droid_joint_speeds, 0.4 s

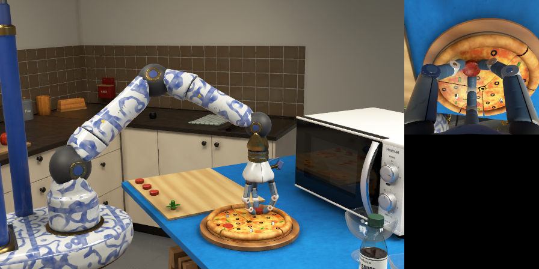R joints -11 46 -45 86 36 62 65, 562 -158 41, 1 1 -100, -29 -96 -1, 26, tips 0 -21 147, 18 11 146, -18 11 147. Torso joints 586. Base. Camera -159 -1321 579, 41 88 -22, 90 -43 -2

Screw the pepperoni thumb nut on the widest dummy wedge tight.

[-0.17, 0.16, -0.35, 0.00, 0.32, 0.15, 1.79, 0.92, 0.000, 0.000, 0.000, 0.000, 0.000, 0.000, 0.001, -0.006, -0.002, 0.000, 0.000, 0.000, 0.000]
